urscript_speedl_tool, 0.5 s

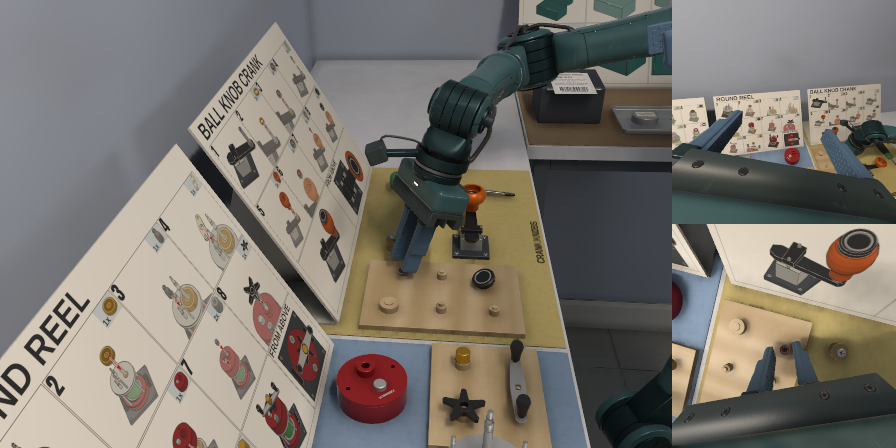R 68 512 739, -32 94 -12, -33 0 94, 25. L 212 137 429, -93 24 27, 33 24 91, 110. Camera 546, -3 52 85, 100 5 0

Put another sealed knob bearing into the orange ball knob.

speedl(in_tool([0.002, 0.000, 0.019, 0.00, 0.00, 0.00]), a=5) # right
rq_move(197) # right
speedl(in_tool([0.000, 0.000, 0.000, 0.00, 0.00, 0.00]), a=5) # left
rq_move(0) # left
